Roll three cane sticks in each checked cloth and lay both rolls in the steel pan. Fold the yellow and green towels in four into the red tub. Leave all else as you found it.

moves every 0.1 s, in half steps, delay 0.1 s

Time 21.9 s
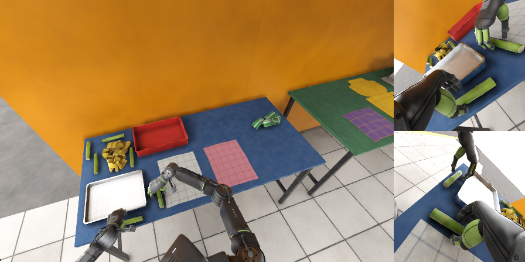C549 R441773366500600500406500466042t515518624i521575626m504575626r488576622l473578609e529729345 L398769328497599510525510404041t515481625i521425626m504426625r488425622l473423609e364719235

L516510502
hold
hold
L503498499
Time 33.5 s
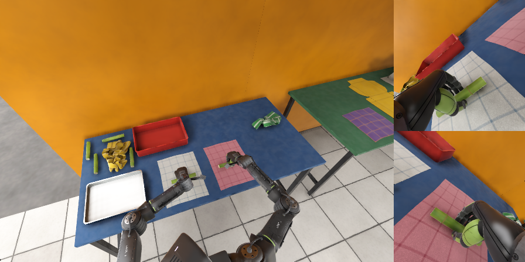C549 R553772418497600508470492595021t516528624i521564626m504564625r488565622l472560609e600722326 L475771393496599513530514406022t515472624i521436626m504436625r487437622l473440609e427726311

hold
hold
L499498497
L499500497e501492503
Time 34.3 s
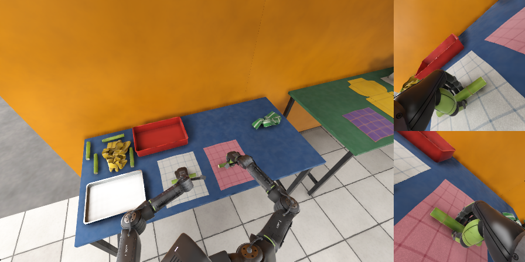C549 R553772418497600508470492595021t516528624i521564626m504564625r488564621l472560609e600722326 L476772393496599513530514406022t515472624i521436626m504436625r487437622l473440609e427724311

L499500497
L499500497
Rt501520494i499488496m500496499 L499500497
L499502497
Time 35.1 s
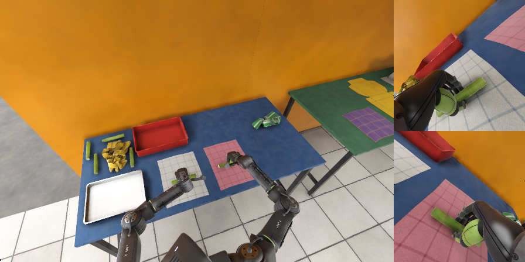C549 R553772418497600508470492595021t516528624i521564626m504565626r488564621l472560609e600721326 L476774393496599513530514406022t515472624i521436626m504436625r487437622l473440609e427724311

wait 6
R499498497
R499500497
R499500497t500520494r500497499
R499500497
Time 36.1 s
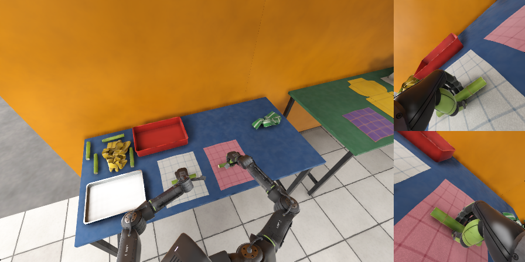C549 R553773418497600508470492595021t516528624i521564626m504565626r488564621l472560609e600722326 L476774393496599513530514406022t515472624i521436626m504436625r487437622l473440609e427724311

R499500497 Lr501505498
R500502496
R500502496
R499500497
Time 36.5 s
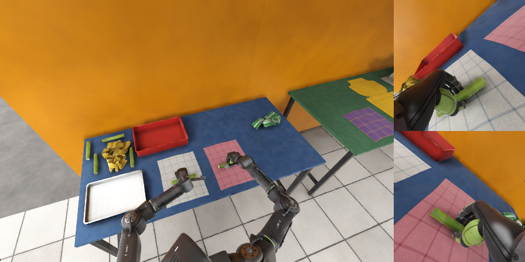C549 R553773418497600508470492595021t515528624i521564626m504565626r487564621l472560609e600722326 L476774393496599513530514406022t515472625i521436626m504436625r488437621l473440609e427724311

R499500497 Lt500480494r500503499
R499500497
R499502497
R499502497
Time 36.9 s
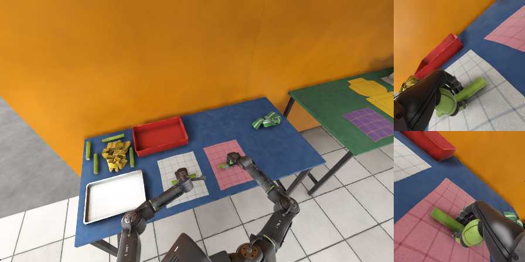C549 R553774418497600508470492595021t515528624i521564626m504565626r487564621l472560609e600722326 L476774393496599513530514406022t515472625i521436626m504436625r488437621l473440609e427724311

R499496497
hold
hold
hold
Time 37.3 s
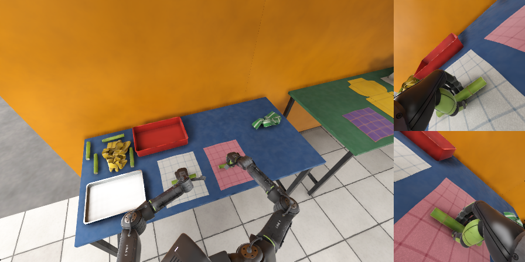C549 R553774418497600508470492595021t515528624i521564625m504565626r487564621l472560609e599722326 L476774393496599513530514406022t515472625i521436626m504436625r488437621l473440609e427724311

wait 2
Rt500514497i499491498m500497499r501498499 Lt500485496i500508498m500503499r500502499
Rt500504499i500497499m500499499r500499500 Lt500496499i500502499m500501500r500501500
Rt500499500i500501500m500501500r500501500l500501500 Lt500501500i500499500m500499500r500499500l500499500
Rt500497500i500504500m500504500r500504500l500504500 Lt500503500i500497500m500496500r500497500l500496500
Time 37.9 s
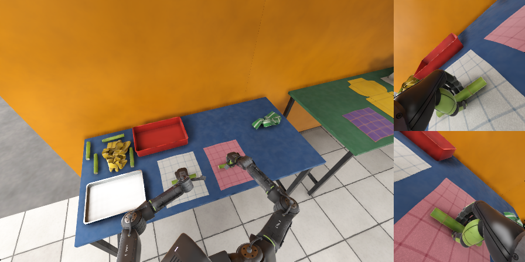C549 R553774418497600508470492595023t515527624i521564626m504565625r488564621l472560609e599722326 L476774393496599513530514406023t516473625i521435626m504436626r487436622l473440609e427724311

Rt500496500i500506500m500506500r500506500l500507500 Lt500505500i500494500m500494500r500495500l500493500
Rt500491500i500511500m500510500r500510500l499515500 Lt499509500i500489500m500491500r500490500l499486500
Rt500493500i500508500l500514500 Lt500506500i500492500l500487500
Rt500496500m500504500 Lt500503500i500496500
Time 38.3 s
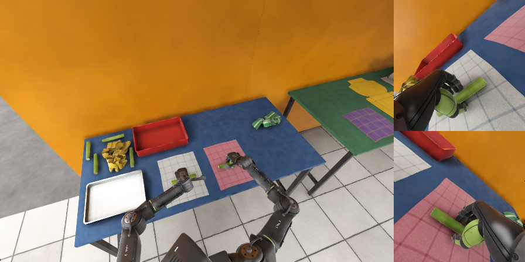C549 R553774418497600508470492595037t515520624i521573626m504573625r487572621l472571609e599722326 L476774393496599513530514406038t515480625i521427626m504428626r487429622l472430609e427724311

Rm500501500 Lt500499500
Ri500499500 Li500501500
L499498497
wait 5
R499480497 L499480497
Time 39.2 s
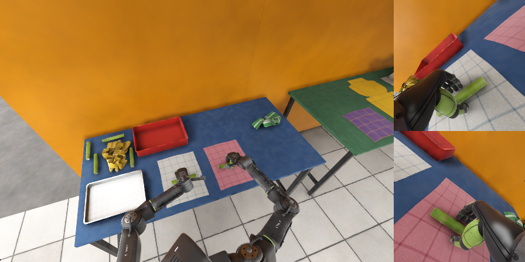C549 R553774418497600508470492595042t515518624i521575626m504575625r487575621l472578609e599722326 L476774393496599513530514406040t515480625i521425626m504426626r487426622l472424609e427724311

R499462497 L499458497
R499442497500498500500 L497434497e492456510
R498432495500494500500 L494420493e487438512
R494432493499486497500 L481416484502498501500e474446505
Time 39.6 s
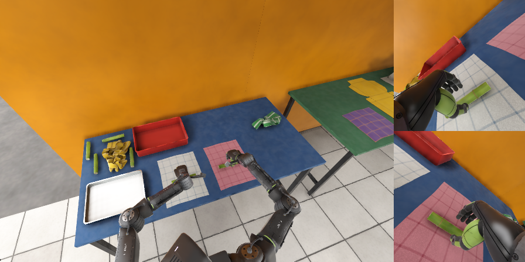C549 R553766418497600508469492595042t515518624i521575626m504575625r487575621l472578609e600720326 L475764393496599514530514406040t515480625i521425626m504426626r487426622l472424609e426720312

R488440493499476497500 L467422474e461462496
R478446489498472499500 L454434465e447472488
R472450485496470499500 L445444459500498500500e442474484
R462452481497470497500 L441452453
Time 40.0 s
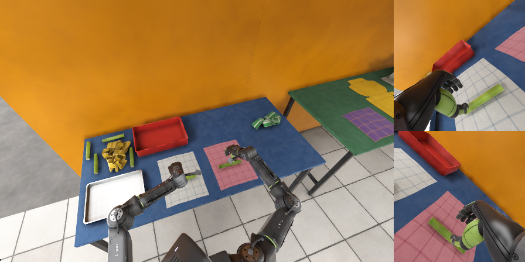C549 R550753416497600505452494588042t515518624i521575626m504575625r487575621l472578609e600716327 L468748387495599515531515406040t515480625i521425626m504425626r487426622l472424609e417710311

R457450479499472497500 L438458450500498500500
R448454473499472497500 L434468449e434504466
R443458469499472497500 L432472448502498501500e434504461
R440464468497472497500 L430478447
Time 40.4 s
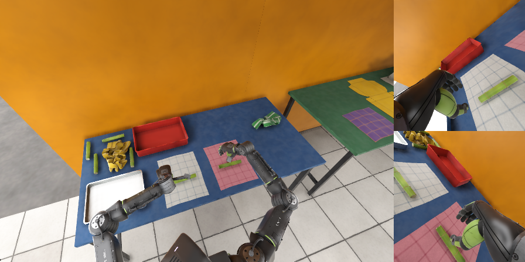C549 R538743411498600503432496574042t515518624i521575626m504575625r487575621l472578609e596714332 L452739375495599516532517407040t515480625i521425626m504425626r487426622l472424609e399708303

R436468466496474499500 L430482447
R433472468498476499500 L430486447
R434478466498476499500 L432488448
R441482469499480497500 L439492453
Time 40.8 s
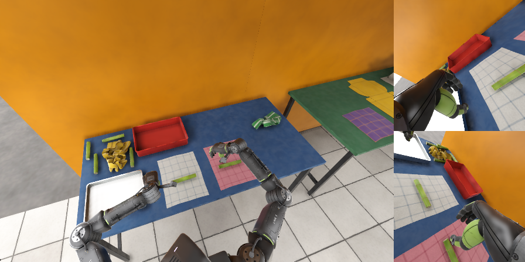C549 R524737404499600501420499559042t515518624i521575626m504575625r487575621l472578609e590713336 L437736364495599516532517407040t515480625i521425626m504425626r487426622l472424609e385708292

R450486474499484497500 L448496458500498500500e457494451
R462490481498488499500 L461498468
R473494485500492500500 L474498479
R487498490500496500500 L487500489
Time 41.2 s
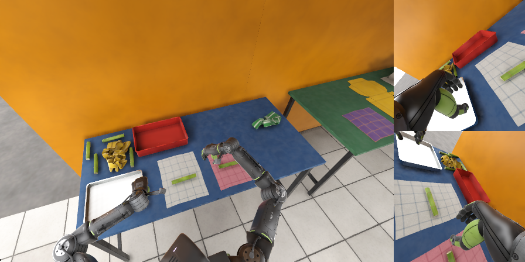C549 R516735400500600500414500552042t515518624i521575626m504575625r487575621l472578609e586713339 L429736358495598517533517407040t515480625i521425626m504425626r487426622l472424609e378707284

hold
L499496497
hold
hold
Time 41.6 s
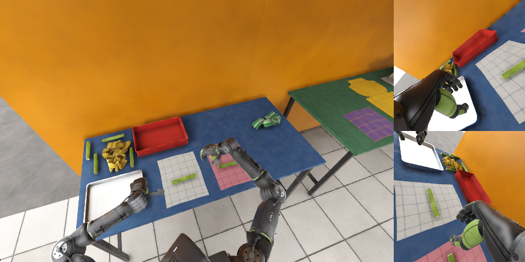C549 R515736400500600500414500551042t515518624i521575626m504575625r487575621l472578609e585713339 L428736357494599516533517407040t515480625i521425626m504425626r487426622l472424609e377707282

hold
B502502501
B509506504
B519513508
B529520512
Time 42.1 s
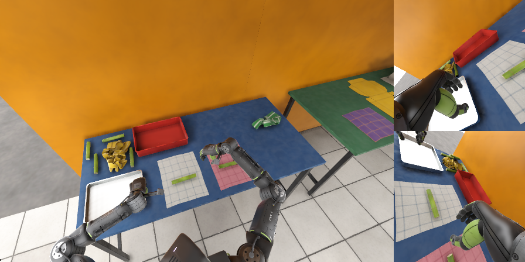C549 R514735400500600500414500551042t515518624i521575626m504575625r487575621l472578609e583713341 L427735357494598516533517407040t515480625i521425626m504425626r487426622l472424609e375707283

B537526516
B544531519
B548535521
B551538523
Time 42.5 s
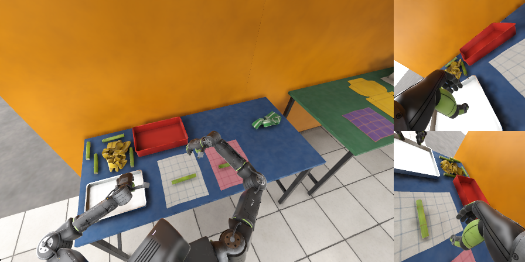C549 R486736414500600500411500546042t515518624i521575626m504575625r487575621l472578609e556713361 L402736366493599516538517409040t515480625i521425626m504425626r487426622l472424609e352707290

B552538523
B552537523
B549535522
B545533520
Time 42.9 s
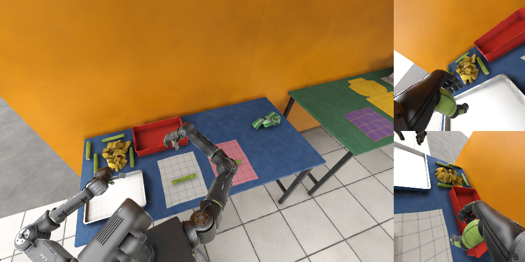C549 R451736429500600500408500539042t515518624i521575626m504575625r487575621l472578609e526713380 L370736375493599515545517412040t515480625i521425626m504425626r487426622l472424609e327707295

B539528517
B531522513
B522516510
B513509506
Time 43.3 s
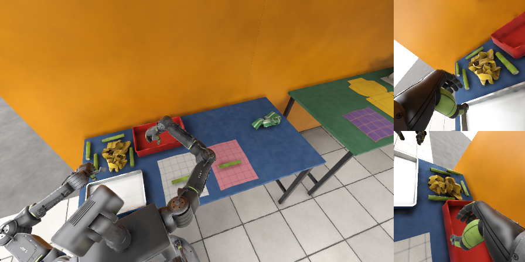C549 R428736437501600500406501535042t515518624i521575626m504575625r487575621l472578609e509713389 L349736380492599515549517414040t515480625i521425626m504425626r487426622l472424609e313707298

hold
hold
hold
hold
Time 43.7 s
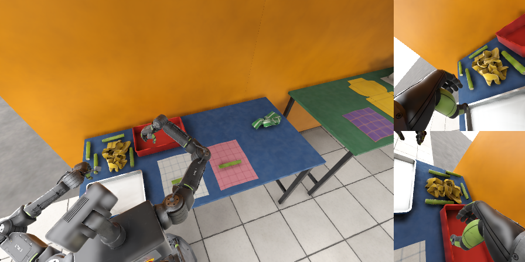C549 R423735439500600500406500534042t515518624i521575626m504575625r487575621l472578609e504713392 L346736380492599515549517415040t515480625i521425626m504425626r487426622l472424609e309707298

hold
hold
hold
hold
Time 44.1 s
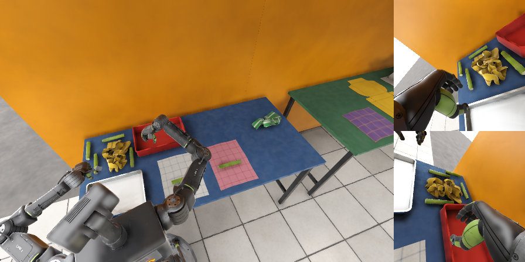C549 R423736439500600500406500534042t515518624i521575626m504575625r487575621l472578609e504713392 L346736381492599515549517415040t515480625i521425626m504425626r487426622l472424609e309707298

hold
hold
R487498489500492500500t500503500i500498500m500499500r500498500l500498500
R469498479500484500500t500507499i500495499m500498499
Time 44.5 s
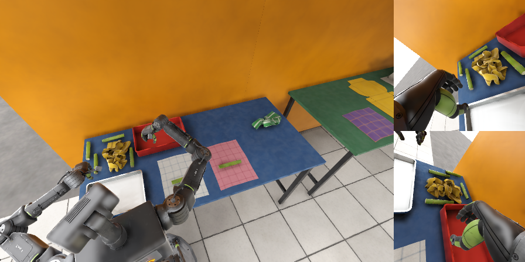C549 R423736439500600500406500534042t515518624i521575626m504575625r487575621l472578609e504713392 L346736381492599515549517415040t515480625i521425626m504425626r487426622l472424609e309707298

R454498469500476500500t500503500i500497500m500499500
R446498462500470500500t500500501i500500499m500499500
R444500461500466500500t500498500i500502500
R445502466502466501500m500499500
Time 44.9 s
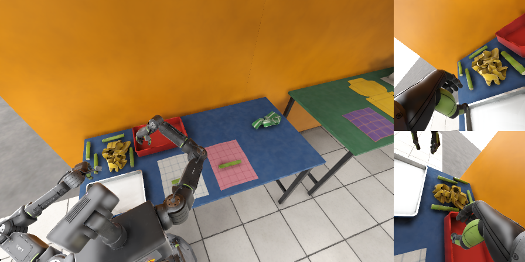C549 R415736433500600500402500518036t515522624i521571625m504574625r487574621l472576609e497714394 L346736381492599515549517415040t515480625i521425626m504425626r487426622l472424609e309707298

R448502469500466500500
R451502472500466500500
R447510477500468500500
R442522479500472500500
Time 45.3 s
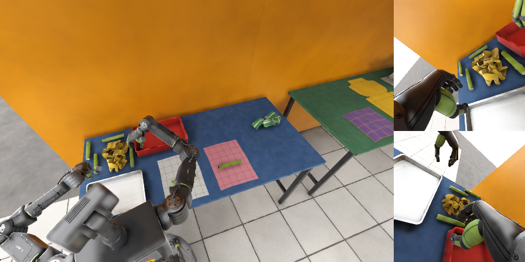C549 R403737427500600500400500492037t515521624i521573625m504573625r487574621l472576609e486715396 L346736381492599515549517415040t515480625i521425626m504425626r487426622l472424609e309707298

R443544482500478500500
R450562485502484501500
R463564490502488501500
R475556492500490500500e474518494
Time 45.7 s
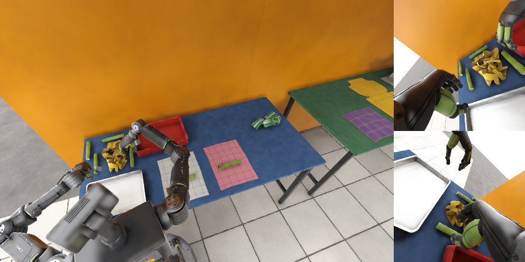C549 R391746424500600500403500475037t515521624i521573625m504573625r487574621l472576609e474718396 L345736381492599515549517415040t515480625i521425626m504425626r487426622l472424609e309707298

R483544493500494500500
R489530496499496502500
R495514496
hold
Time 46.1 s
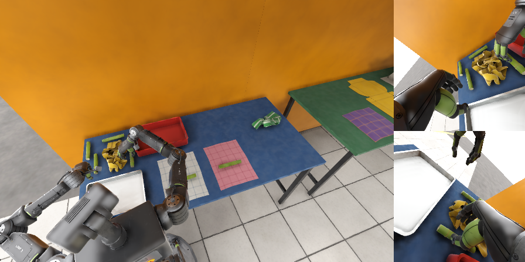C549 R386756423500600500405500469037t515521624i521573625m504573625r487574621l472576609e470722395 L346736381492599515549517415040t515480625i521425626m504425626r487426622l472424609e309707298

hold
hold
hold
R503498499
R504500500
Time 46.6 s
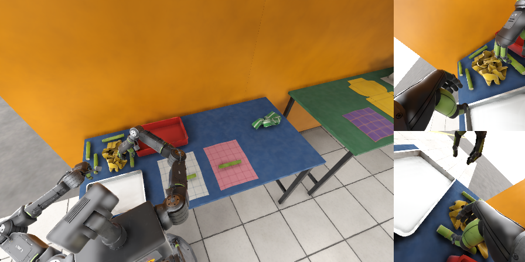C549 R386757423500600500405500469037t515521624i521573625m504573625r487574621l472576609e470722395 L346736381492599515549517415040t515480625i521425626m504425626r487426622l472424609e309707298

hold
hold
hold
R502512501t500502500i500499500m500499500r500498500l500498500
R502526505t501508499i500496499m500498499
